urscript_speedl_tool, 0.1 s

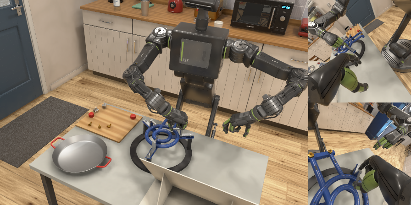R 142 819 1010, 5 99 13, 99 -7 11, 26, tips 15 19 124, 15 74 125, 7 45 63, -10 43 56, -22 42 51. L 406 802 969, 1 100 5, 93 1 -36, 66, tips 15 -6 124, 23 -87 125, 6 -87 125, -10 -40 66, -22 -39 60. Base. Camera 967, 2 56 83, 100 -3 0

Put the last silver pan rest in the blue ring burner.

speedl(in_tool([-0.002, 0.001, 0.019, 0.00, 0.00, 0.00]), a=5) # right
rq_move(227) # right
set_thumb([0.000, 0.000, 0.000]) # right
set_index([0.000, 0.000, 0.000]) # right
set_middle([0.000, 0.000, 0.000]) # right
set_ring([0.000, 0.000, 0.000]) # right
set_little([0.000, 0.000, 0.000]) # right
speedl(in_tool([0.000, 0.000, 0.000, 0.00, 0.00, 0.00]), a=5) # left
rq_move(79) # left
set_thumb([0.000, 0.000, 0.000]) # left
set_index([0.000, 0.000, 0.000]) # left
set_middle([0.000, 0.000, 0.000]) # left
set_ring([0.000, 0.000, 0.000]) # left
set_little([0.000, 0.000, 0.000]) # left
set_base([0.000, 0.000, 0.00])
